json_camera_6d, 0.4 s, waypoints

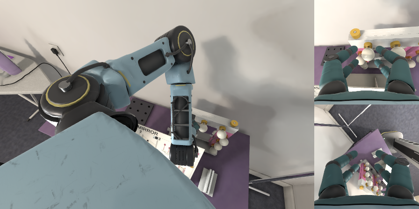R 484 254 334, 0 56 83, -84 45 -30, 39, tips 18 -27 131, 19 28 131, -19 27 131, -19 -27 131. L 126 80 606, 23 -30 92, 93 36 -12, 39, tips 19 28 131, 19 -28 131, -19 -28 131, -19 28 131. Base. Head 52 56. Camera 1603, 0 -56 -83
{"right": {"position": [0.484, 0.254, 0.334], "rotation": [0.541, 0.696, -0.472, -0.841, 0.447, -0.304], "gripper": 0.039, "thumb": [0.018, -0.027, 0.131], "index": [0.019, 0.028, 0.131], "middle": [-0.019, 0.027, 0.131], "ring": [-0.019, -0.027, 0.131]}, "left": {"position": [0.126, 0.080, 0.606], "rotation": [0.296, -0.883, -0.365, 0.927, 0.358, -0.115], "gripper": 0.039, "thumb": [0.019, 0.028, 0.131], "index": [0.019, -0.028, 0.131], "middle": [-0.019, -0.028, 0.131], "ring": [-0.019, 0.028, 0.131]}, "base": [0.000, 0.000, 0.000], "head": [0.909, 0.978]}

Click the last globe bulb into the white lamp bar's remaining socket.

{"right": {"position": [0.484, 0.254, 0.334], "rotation": [0.541, 0.696, -0.473, -0.841, 0.447, -0.304], "gripper": 0.039, "thumb": [0.018, -0.028, 0.131], "index": [0.019, 0.027, 0.131], "middle": [-0.019, 0.028, 0.131], "ring": [-0.019, -0.028, 0.131]}, "left": {"position": [0.111, 0.054, 0.576], "rotation": [0.178, -0.980, -0.092, 0.976, 0.163, 0.146], "gripper": 0.040, "thumb": [0.018, 0.028, 0.131], "index": [0.019, -0.028, 0.131], "middle": [-0.019, -0.028, 0.131], "ring": [-0.019, 0.028, 0.131]}, "base": [0.000, 0.000, 0.000], "head": [0.906, 0.978]}
